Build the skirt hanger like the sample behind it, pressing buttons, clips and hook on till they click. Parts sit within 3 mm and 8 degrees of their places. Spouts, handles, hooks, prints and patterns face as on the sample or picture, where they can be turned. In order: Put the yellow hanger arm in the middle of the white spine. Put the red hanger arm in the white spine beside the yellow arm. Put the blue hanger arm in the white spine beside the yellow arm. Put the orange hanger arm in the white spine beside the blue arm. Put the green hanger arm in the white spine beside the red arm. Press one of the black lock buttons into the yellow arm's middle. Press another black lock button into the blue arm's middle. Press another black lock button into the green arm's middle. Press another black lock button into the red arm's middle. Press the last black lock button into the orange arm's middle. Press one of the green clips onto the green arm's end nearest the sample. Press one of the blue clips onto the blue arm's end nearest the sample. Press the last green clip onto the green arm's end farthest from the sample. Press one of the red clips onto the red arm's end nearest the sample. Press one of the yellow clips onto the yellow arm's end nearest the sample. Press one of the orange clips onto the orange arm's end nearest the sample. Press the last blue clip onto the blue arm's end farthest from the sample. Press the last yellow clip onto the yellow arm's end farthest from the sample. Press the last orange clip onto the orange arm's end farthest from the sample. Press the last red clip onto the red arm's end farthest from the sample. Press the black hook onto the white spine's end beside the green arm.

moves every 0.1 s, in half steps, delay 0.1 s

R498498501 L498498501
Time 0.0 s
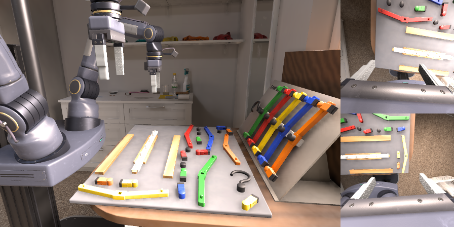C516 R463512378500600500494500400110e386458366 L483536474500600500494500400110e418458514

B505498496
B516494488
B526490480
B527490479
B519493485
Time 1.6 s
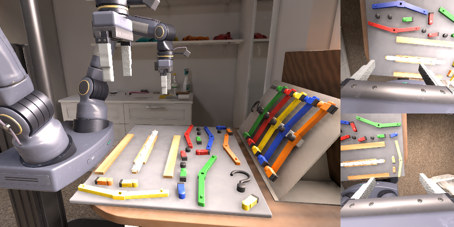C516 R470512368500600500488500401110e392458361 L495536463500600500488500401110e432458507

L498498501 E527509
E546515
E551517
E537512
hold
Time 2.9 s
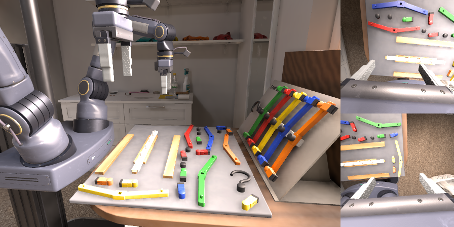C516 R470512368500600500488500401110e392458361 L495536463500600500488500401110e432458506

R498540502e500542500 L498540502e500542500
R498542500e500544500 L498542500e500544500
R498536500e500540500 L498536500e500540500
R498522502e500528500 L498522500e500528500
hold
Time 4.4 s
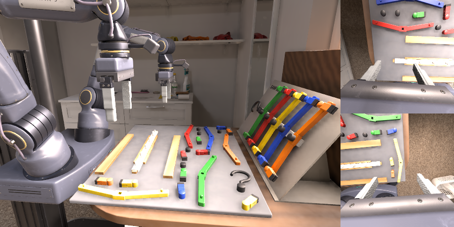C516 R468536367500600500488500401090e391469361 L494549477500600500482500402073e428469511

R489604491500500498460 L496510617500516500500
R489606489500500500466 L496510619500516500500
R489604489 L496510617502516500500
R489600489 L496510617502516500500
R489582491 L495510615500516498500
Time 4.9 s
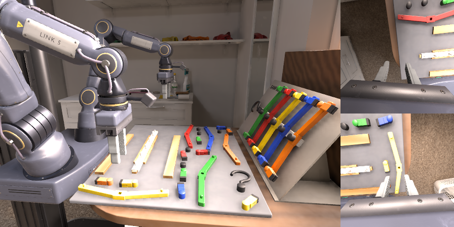C516 R466564364499600500488500401035e396469360 L494552509500600500468500405040e420469517

R491566495 L493510614500516498500
R494544497 L493508595502514500500
R496528496 L496506573502510500500
R498512498 L498504551502506500500
R498502500 L498502532500504500500
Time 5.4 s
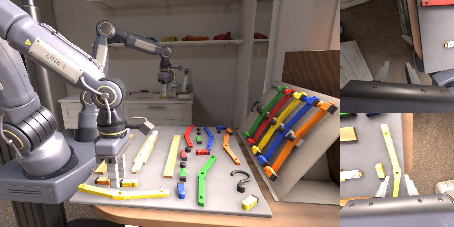C516 R464579363500600500488500401035e404471357 L493554534500600500456500410040e420470519

L498498514
L498498504
hold
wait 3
L496498498
hold
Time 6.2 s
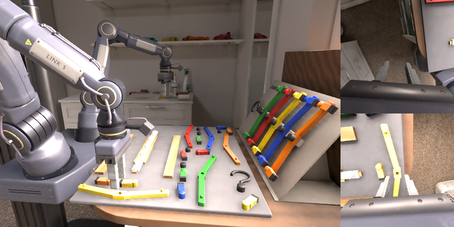C516 R464579363500600500488500401035e404471357 L493555537500600500455500411040e421470519

hold
hold
R498514498
R498530500e520508486
R498538500
R498534498
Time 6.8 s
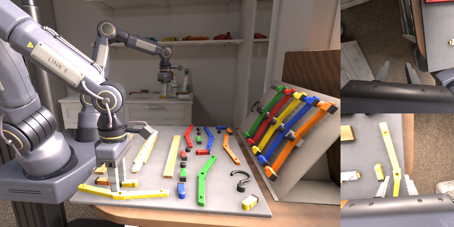C516 R464582363500600500488500401035e406472356 L492555537500600500455500411040e421470519

R496526500 L498498500
R496520500500500500466
hold
R500502498
hold
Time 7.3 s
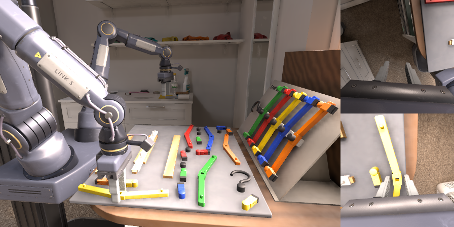C516 R464589363499600500488500401035e411473354 L493554537500600500455500411040e421470519

hold
hold
R498496500
R498484500
R498472502500498498500
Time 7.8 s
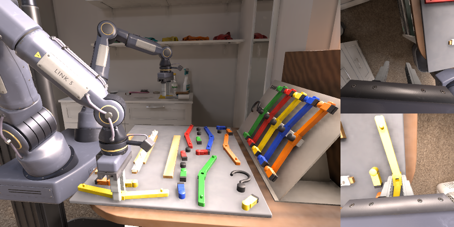C516 R464588363500600500488500401021e411473354 L493554537500600500455500411040e421470519

R499466512500486498500
R503468524500468500500
R504472538502450500500
R506478548502438500500
R504482552502430500500
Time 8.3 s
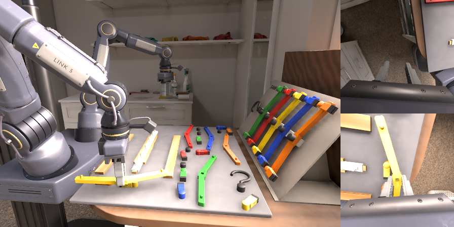C516 R465580369501600501516501401021e406472356 L493555537500600500455500411040e421470519

R504486554502426500500
R506488554502428498500
R507490556502424498500
R507492556502424498500
R506492554502428498500
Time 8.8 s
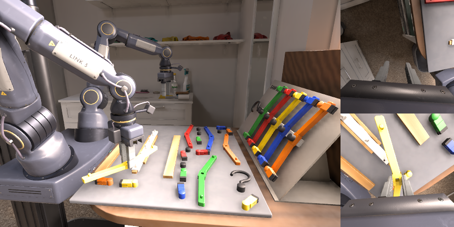C516 R467577384500600502576501435021e409472356 L493555537500600500455500411040e421470519

R506494554502428498500
R506494552504428498500
R506496554504426498500
R505496556502426496500
R504496554502426496500
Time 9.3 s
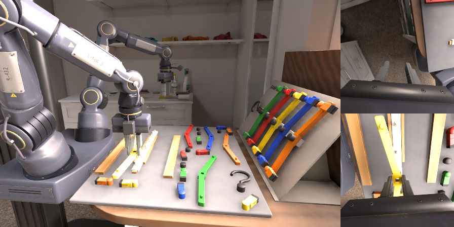C516 R470576399500600504600500499021e417474356 L493554537500600500455500411040e421470519

R506496554502426496500
R506498554504426496500e546520497
R506500554504426496500
R506500552502428496500
R507502556501426494500
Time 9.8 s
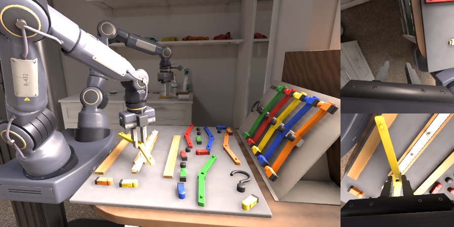C516 R472576414500600506577496564021e428478356 L493554537500600500455500411040e421470519

R506502554503428494500
R506504552501430494500
R503506542502442496500 L498498498
R502506534502454496500
R501508522502468498500
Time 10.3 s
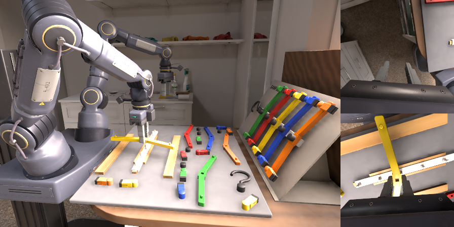C516 R473577427501600508526493596021e440484359 L493555537500600500455500411040e421470519

R500508514502480498500
R499506506
R498502500500498500500
hold
hold
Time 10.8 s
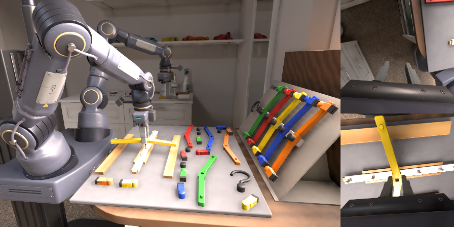C516 R474579430501600508512492599021e444486361 L493555537500600500455500411040e421470519

hold
R500502498500498500500
R502506498498498502500
R502510498
R500510498
R498510498
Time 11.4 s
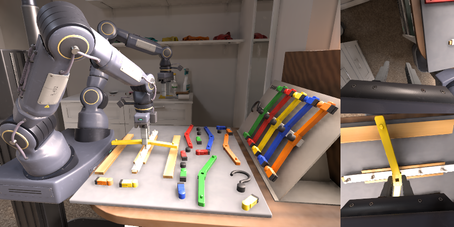C516 R475581430499600507512493599021e446487361 L493555537500600500455500411040e421470519

R496510498
R496510498
R496510496
R496510496
R496508496
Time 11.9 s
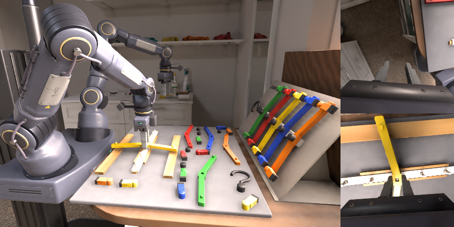C516 R474584429500600508512493599021e447488361 L493555537500600500455500411040e421470519

R498506496
R500504496
R502502496
R504504496
R504504496
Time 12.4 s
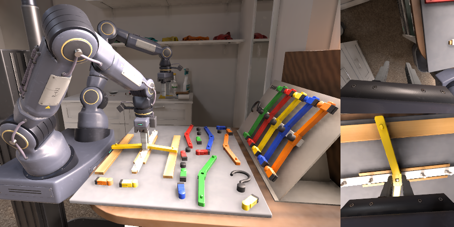C516 R474585429499600508512492599021e448489361 L492555537500600500455500411040e421470519

R500502496498500500500
R498500496496500500500
R498502496492500501500
R496504498490500501500
R496506498490500501500
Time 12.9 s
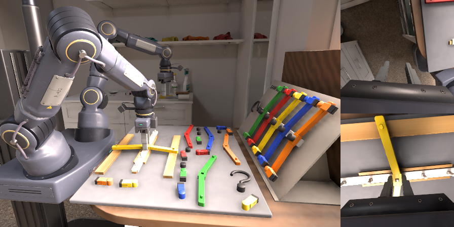C516 R475585429499600505512495599021e449489363 L493555537500600500455500411040e421470519

R498506498494500501500
R498504498498500502500
hold
hold
R498498498500500500500
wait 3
R498500498500500500513 L503502488500492500494
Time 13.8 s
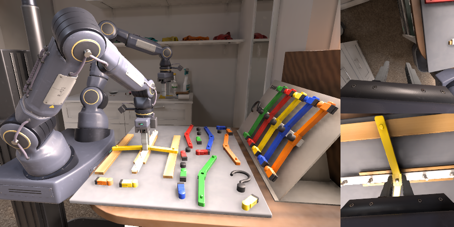C516 R475586429500600500512500599021e450489366 L493555537500600500455500411040e421470519

R498498498 L507506473500480500500
R498486498500500502500 L513512452502466500500
R498472496500502504500 L519516437502454500500
R498462482500514502500 L525522421500440500500
R496456462500528500500 L529526408500430500500
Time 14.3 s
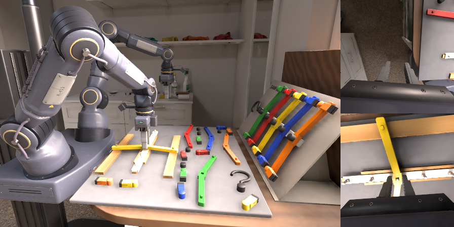C516 R474583429498600500512501599032e449488365 L496557528500600500478500403034e423470518

R493458438500546500500 L531528404500426500500
R492462418500560500500 L531528404500424498500
R493464406498570500500 L531530400500422498500
R493468406498570500500 L529528404500424500500
R493472402498574500500 L533530403498422500500
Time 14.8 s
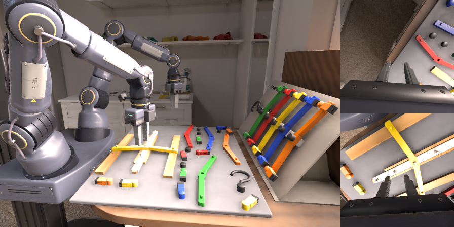C516 R473573412498600500555501584034e431479357 L504565503500600501544501410034e435472512

R491474406498572498500 L531530406498424498500
R491476406498572498500 L531530406500426498500
R491476404500572500500 L530530410500430498500
R493478406500570500500 L525526425500440500500
R493478406498570500500 L519522439500452500500
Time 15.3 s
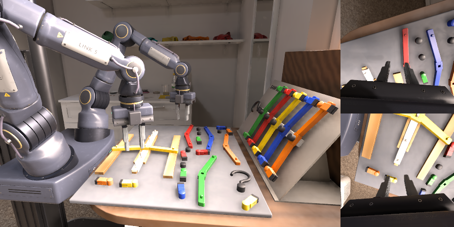C516 R471566386499600501596501529034e409472355 L513574477500600500592501460034e449475497

R493480406498572500500 L513516458500466498500
R491480406498572500500 L507512475500480498500
R493480404498572500500 L501506490498490498500
R493482406498572500500
R491482404498572500500 L498498502500500500500
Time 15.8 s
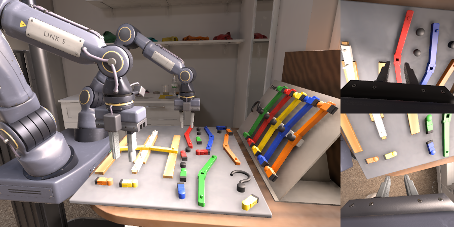C516 R470561360499600500593501462034e398470357 L517579466500600500599500488034e454478488

R491482408500570500500
R493482408500570500500
R493484410498570500500
R493486424498558500500
R493490440498546500500
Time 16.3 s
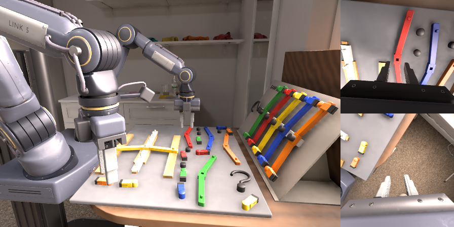C516 R468556334500600501548501413034e398471356 L517578466500600500599500488034e454478488

R495494460500532500500
R497494476500520498500
R499496488
R498498498498502500500
hold
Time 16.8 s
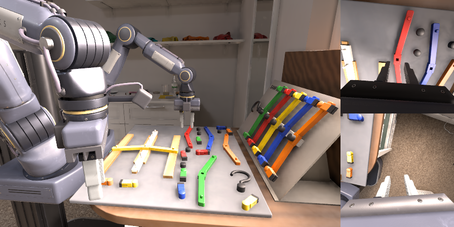C516 R467555323500600500523500403034e400471354 L517578466500600500599500488034e454478488

hold
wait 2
R498498502
R498498504 L498500504
hold
hold
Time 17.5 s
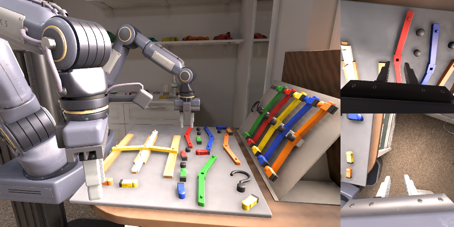C516 R467555324500600500523500403034e400471355 L517579466500600500599500488034e454478488

hold
L498514500
L498532502
L498540502500498500500
L500536502
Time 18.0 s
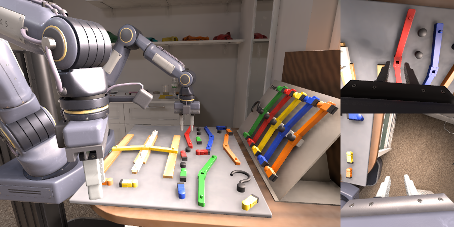C516 R468555324500600500523500403034e400471355 L517583467500600500599500488034e456479488

L500526502
L498518502500500500466
L498510500
hold
hold
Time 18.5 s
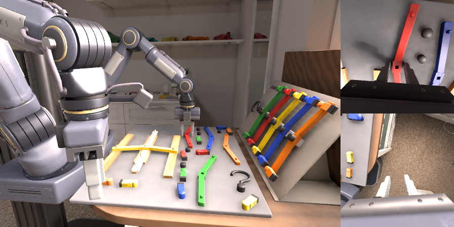C516 R468555324500600500523500403034e400471355 L517589467500600500599500488034e459482486

hold
hold
L498496502
L498484502
L496472500500502500500
L487462495500514498500
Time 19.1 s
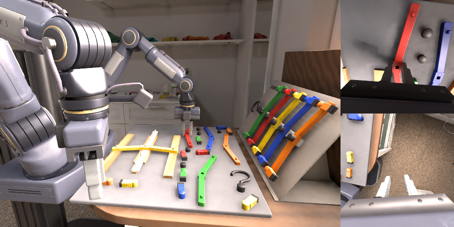C516 R468555324500600500523500403034e400471355 L517588467499600500599501488020e458481486

L475460489500528500500
L457464481502542500500
L447470474502556500500
L440478473504564502500
L440484471504566502500
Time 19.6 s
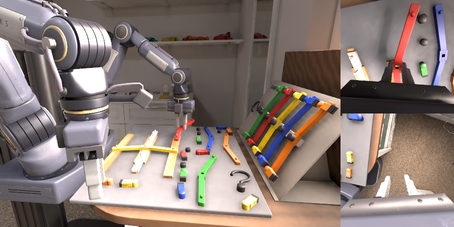C516 R467555324500600500523500403034e400471355 L509579462501600501591500458020e450476490

L438488471504568502500
L436490471502568504500
L436494471502566504500
L438496471504566504500
L440500473504566504500
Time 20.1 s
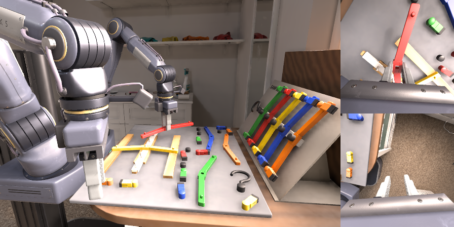C516 R467555324500600500523500403034e400471354 L492576454501600504548504412020e443472492

L440502473502564504500
L449506476502554504500
L460508483502542504500
L473510489502528504500
L483510494500516502500
